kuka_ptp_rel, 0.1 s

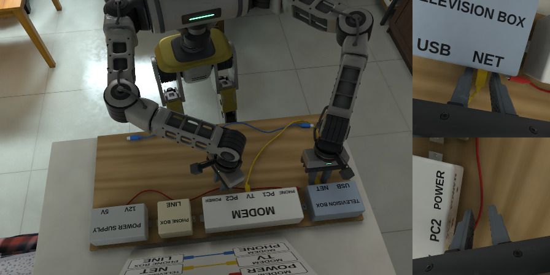R joints 89 12 -95 68 -94 89 -50, 529 -62 58, 3 -12 -99, -96 -28 0, 22. L joints 98 33 -113 72 -85 61 -150, 597 213 54, 25 -4 -97, -16 -99 0, 26. Torso joints 413. Base. Camera 862 -177 942, -48 11 -87, 26 96 -2

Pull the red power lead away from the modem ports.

R: PTP_REL {A1 -0.87, A2 0.01, A3 0.23, A4 -1.00, A5 0.27, A6 -0.59, A7 3.46}
